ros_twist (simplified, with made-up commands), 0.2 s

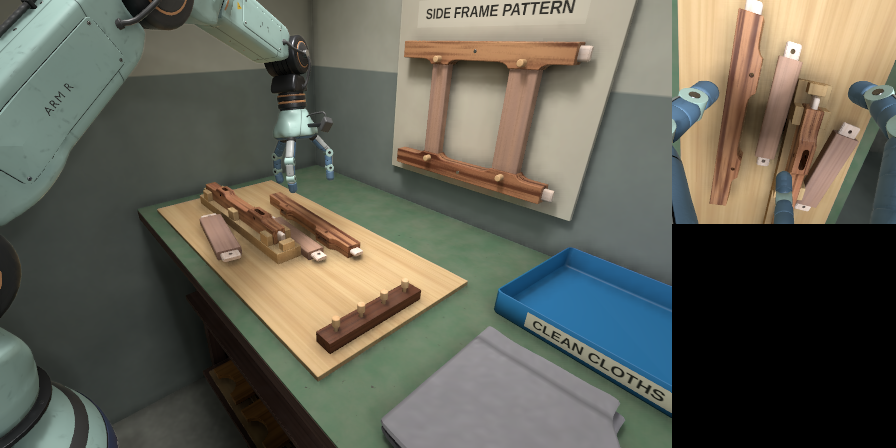R 543 148 182, -6 -17 -98, -91 42 -2, 120, tips 0 -68 147, 58 34 147, -59 34 147. Base. Camera 24 -461 467, 64 62 -45, 69 -72 -1

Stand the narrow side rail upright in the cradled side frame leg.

twist: {linear: {x: 0.113, y: 0.199, z: -0.136}, angular: {x: -0.05, y: -0.08, z: 0.78}}
gripper: {position: 0.120}
thumb: {thumb_x: 0.000, thumb_y: 0.000, thumb_z: 0.000}
index: {index_x: 0.000, index_y: 0.000, index_z: 0.000}
middle: {middle_x: 0.000, middle_y: 0.000, middle_z: 0.000}
cmd_vel: {linear: {x: 0.000, y: 0.000}, angular: {z: 0.00}}
